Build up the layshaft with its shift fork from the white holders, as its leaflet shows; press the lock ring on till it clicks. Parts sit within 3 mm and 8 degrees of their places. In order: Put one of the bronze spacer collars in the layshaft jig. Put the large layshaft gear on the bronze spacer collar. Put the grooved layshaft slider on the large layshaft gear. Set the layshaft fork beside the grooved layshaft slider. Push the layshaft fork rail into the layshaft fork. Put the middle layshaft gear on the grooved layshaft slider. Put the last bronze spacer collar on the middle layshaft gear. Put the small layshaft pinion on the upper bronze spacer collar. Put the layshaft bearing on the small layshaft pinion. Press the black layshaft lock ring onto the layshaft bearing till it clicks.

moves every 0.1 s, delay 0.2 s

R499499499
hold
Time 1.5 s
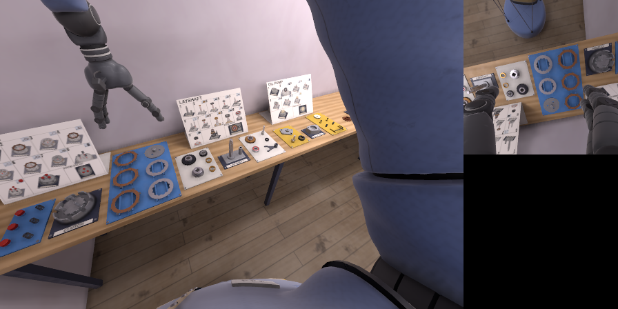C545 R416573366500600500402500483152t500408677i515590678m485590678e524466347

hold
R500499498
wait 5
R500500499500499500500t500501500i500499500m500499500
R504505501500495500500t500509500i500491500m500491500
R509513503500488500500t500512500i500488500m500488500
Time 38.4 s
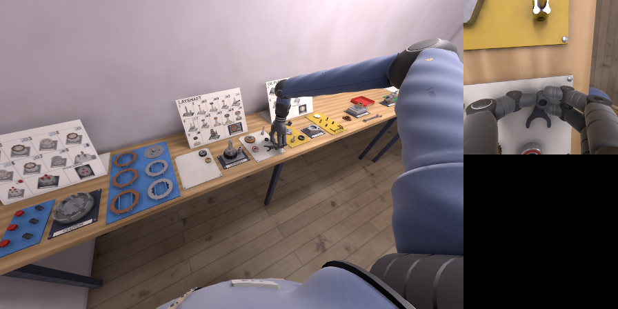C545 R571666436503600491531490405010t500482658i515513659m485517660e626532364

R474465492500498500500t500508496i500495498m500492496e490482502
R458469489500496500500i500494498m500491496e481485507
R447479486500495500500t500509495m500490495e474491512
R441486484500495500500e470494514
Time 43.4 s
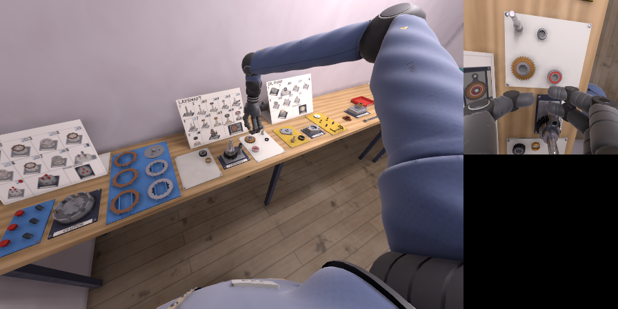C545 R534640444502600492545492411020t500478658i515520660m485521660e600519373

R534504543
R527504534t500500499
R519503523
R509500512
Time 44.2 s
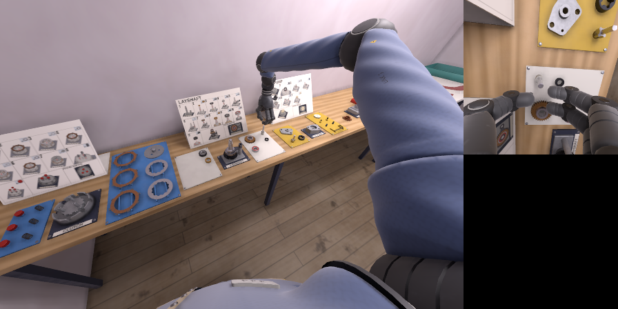C545 R553643468503600493544493411020t500478658i515520660m485521660e592523376

R499499499
hold
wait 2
R501505501500501500500
R503512504
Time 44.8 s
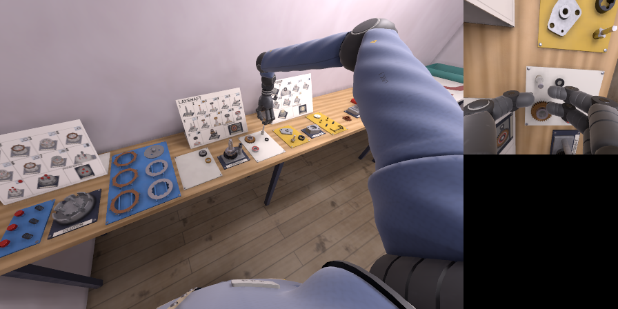C545 R553643468503600494544493411020t500478658i515520660m485521660e592523376

R503521504
R502524502
R501521499
R500514498
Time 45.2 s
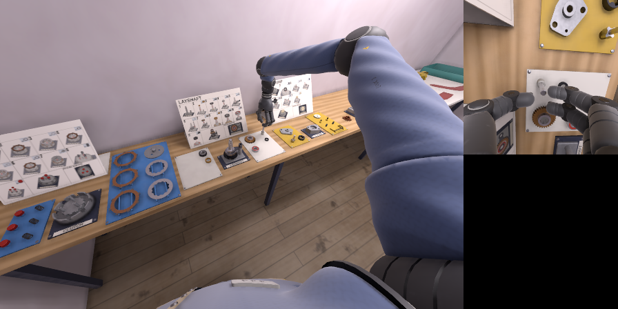C545 R554649470503600493543493410020t500478658i515520660m485521660e591527377

R499505498
hold
hold
Rt500504500i500496500m500496500
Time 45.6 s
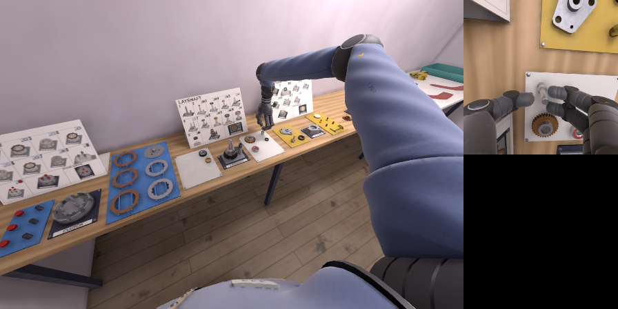C545 R554655470503600494543493410020t500478658i515520660m485521660e591532378

Rt500505500i500495500m500495500
Ri500495500m500495500
Rt500503500i500495500m500495500
Rt500503500i500495500m500495500
R499498499t500503500i500495500m500495500
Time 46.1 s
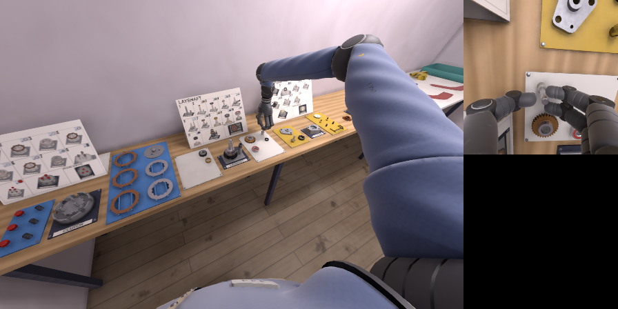C545 R554655470503600494543493410012t500482658i515516660m485516660e591532378

Rt500503500i500495500m500495500
Rt500504500i500495500m500495500
Rt500504500i500496500m500496500
Rt500504500i500497500m500497500
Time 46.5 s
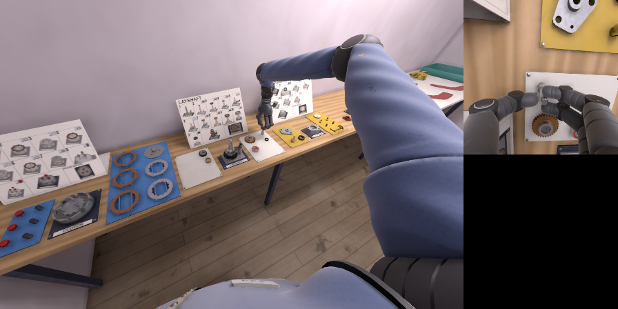C545 R554655470503600494543493410003t500485658i515511660m485511660e591532378

Rt500499500i500499500m500499500
Rt500501499i500499499m500498499
Ri500498499
Rt500502499m500498499
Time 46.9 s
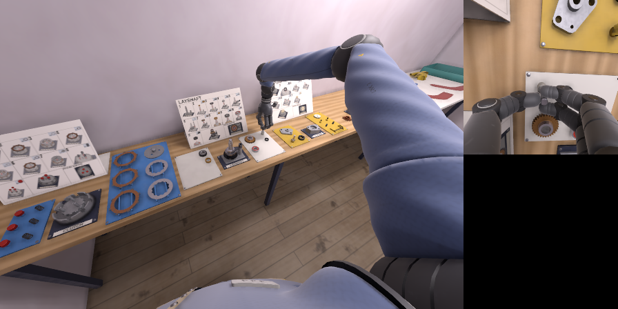C545 R554655470503600494543493410000t500488659i515508661m485508661e591532378

Rt500502499i500498499m500498499
R500497498
R500490499i500498499
R499480498m500498499
R494466494
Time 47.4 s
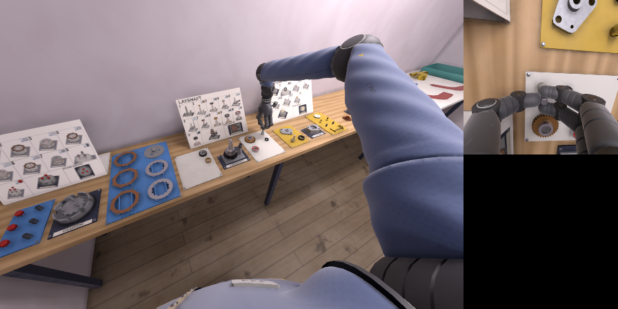C545 R554655470503600494543493410000t500489658i515507660m485507660e591531378

R488458486t500502499
R477463473e506476493
R466475460e508480493
R461483454
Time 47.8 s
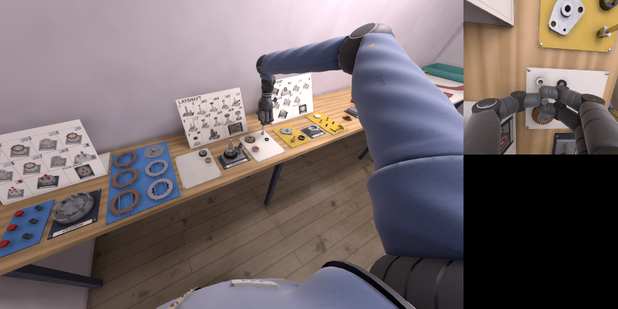C545 R552644468503600494543493410000t500489658i515506660m485506660e593524376

R459485453
R459485453
R459486452
R460485452
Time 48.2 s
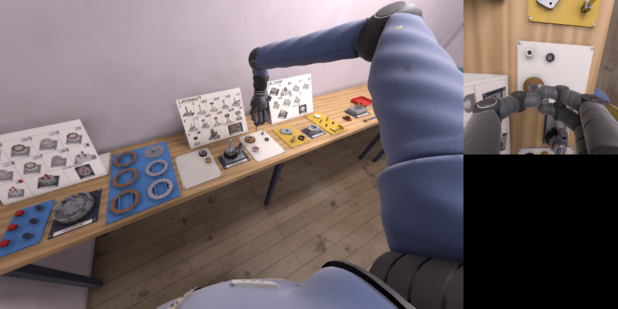C545 R535635448503600495543494410000t500489658i515506660m485506660e600514372

R459485452e495492499
R461487455e491489499
R465490460e485481498
R475498472e486487500
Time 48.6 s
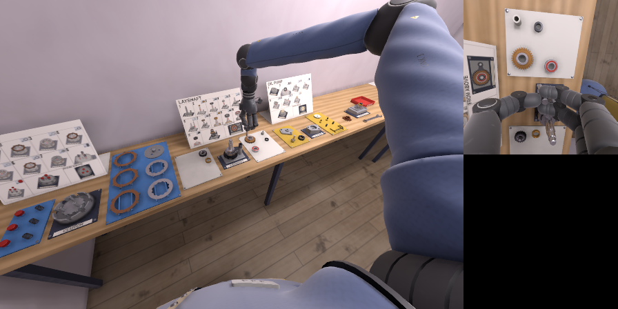C545 R521630431503600495543494410000t500489658i515506660m485506660e600511371

R485506483
R494508493
R498504497t500501500
hold
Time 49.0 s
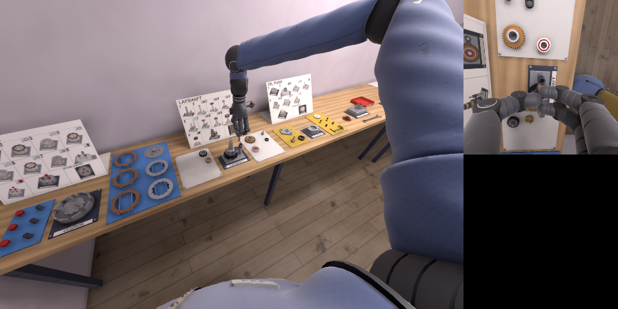C545 R511629419503600494543494410000t500489658i515506660m485506660e596506371

hold
hold
hold
hold
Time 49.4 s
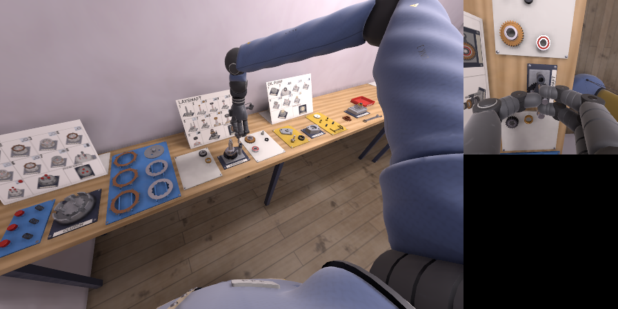C545 R510631418503600494543493410000t500490658i515506660m485506660e595507370

R502500501498500500500
R505501503497500501500
R507502504497500501500
R507502503497500500500
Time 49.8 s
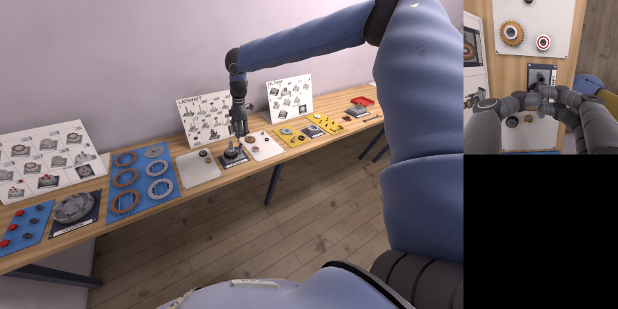C545 R511631419503600492543492410000t500490658i515506660m485506660e596508371

R503503500
R500504499
R499506499
R499507499
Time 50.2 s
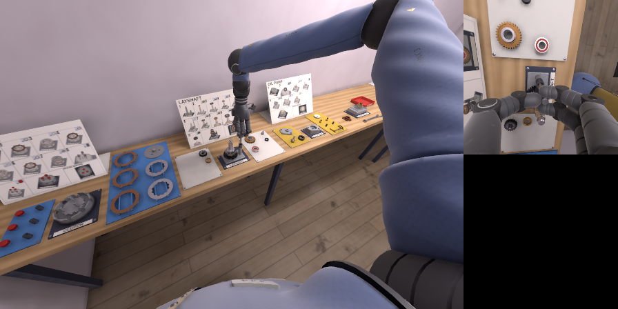C545 R513632420502599489543489411000t500490658i515506660m485506660e596509371

R499510499
R499513498
R499513498
R499511498
